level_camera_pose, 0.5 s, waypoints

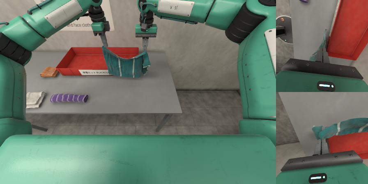R 42 313 546, 0 100 -1, -100 0 0, 3. L -192 289 541, 0 100 0, -2 0 100, 1. Base. Head 0 55. Camera 625, 0 82 57, 100 0 0
R511578387500600499400500500003 L452572385500600500498500600001 B500500500 E500500

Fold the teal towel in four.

R510578387500600499400500500004 L452571386500600501498499600000
